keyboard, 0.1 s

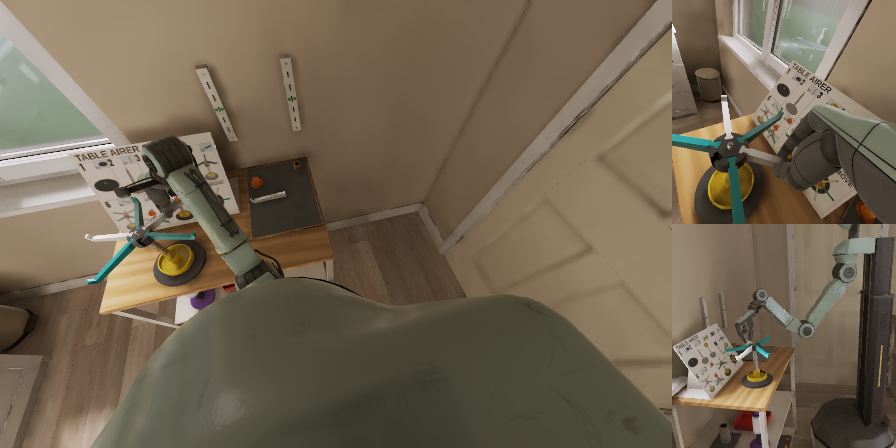R -493 561 383, -18 95 -24, -74 3 67, 0, tips 19 43 148, 22 67 150, 8 54 76, -14 51 68. Base. Camera 772, 0 86 52, 100 0 0

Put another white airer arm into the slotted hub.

> d6 s5 e5
